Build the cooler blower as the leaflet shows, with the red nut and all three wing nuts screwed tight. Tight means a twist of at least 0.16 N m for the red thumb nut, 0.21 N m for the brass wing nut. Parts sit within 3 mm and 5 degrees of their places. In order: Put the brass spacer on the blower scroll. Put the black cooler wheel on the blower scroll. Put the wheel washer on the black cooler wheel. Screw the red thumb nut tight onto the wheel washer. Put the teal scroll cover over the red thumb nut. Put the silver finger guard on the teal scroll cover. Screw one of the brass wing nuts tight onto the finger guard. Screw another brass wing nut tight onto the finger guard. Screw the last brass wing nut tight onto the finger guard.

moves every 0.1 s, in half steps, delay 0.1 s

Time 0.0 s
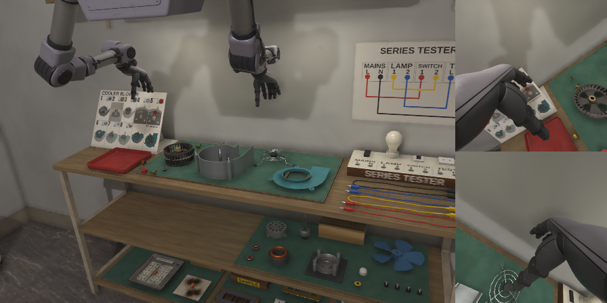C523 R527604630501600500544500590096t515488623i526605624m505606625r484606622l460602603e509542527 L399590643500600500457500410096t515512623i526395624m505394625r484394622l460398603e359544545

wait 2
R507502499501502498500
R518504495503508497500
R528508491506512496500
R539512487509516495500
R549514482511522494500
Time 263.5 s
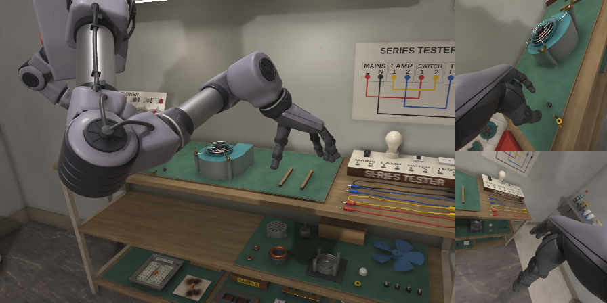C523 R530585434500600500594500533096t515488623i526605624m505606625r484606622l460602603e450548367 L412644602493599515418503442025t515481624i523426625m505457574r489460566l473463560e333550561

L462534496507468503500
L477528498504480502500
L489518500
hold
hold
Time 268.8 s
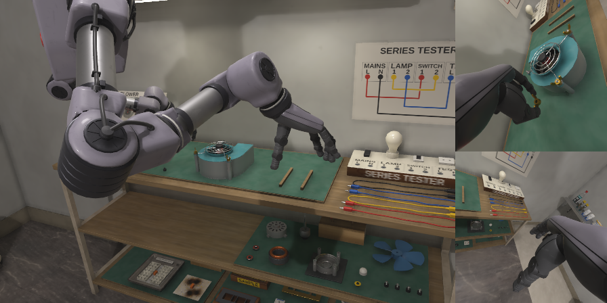C523 R530585434500600500594500533096t515488623i526605624m505606625r484606622l460602603e450548367 L452633614499598522402503483014t515474624i522435626m505456563r488458556l472461551e354565576

L606488538500502500500
L607492541
L607496539
L589502531
L565510522
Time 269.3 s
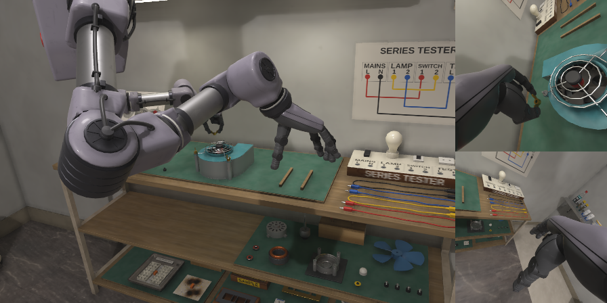C523 R530585434500600500594500533096t515488623i526605624m505606625r484606622l460602603e450548367 L478631624499598521401503484014t515474624i522435626m505456563r488458556l472461551e382578576

L536512514
L513506506
hold
hold
hold
hold
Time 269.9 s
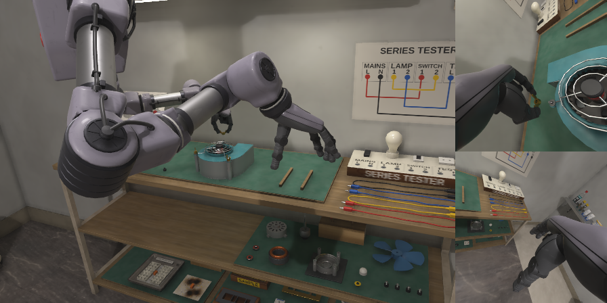C523 R530585434500600500594500533096t515488623i526605624m505606625r484606622l460602603e450548367 L483633625499598522401503484014t515474624i522435626m505456563r488458556l472461551e388580575

L500508491
L498516484
L497520483
L497518488
L499516493
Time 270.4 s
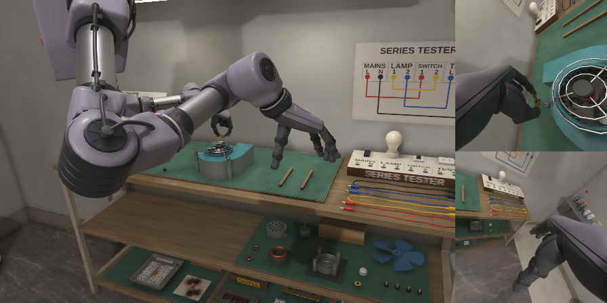C523 R530585434500600500594500533096t515488623i526605624m505606625r484606622l460602603e450548367 L483636623499598522401503484014t515474624i522435626m505456563r488458556l472461551e388581572

L501514498
L500512500
L500512500
L500512500
L500510500
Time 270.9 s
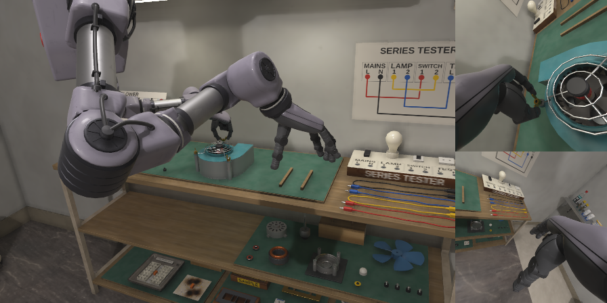C523 R530585434500600500594500533096t515488623i526605624m505606625r484606622l460602603e450548367 L483639622499598522401503484014t515474624i522435626m505456563r488458556l472461551e389582570

L500506500
hold
hold
L498502499500496500500t501495499i500506498
L500502500498484499500t501500500i500501500
L499502502492458499500t500501500i500499500
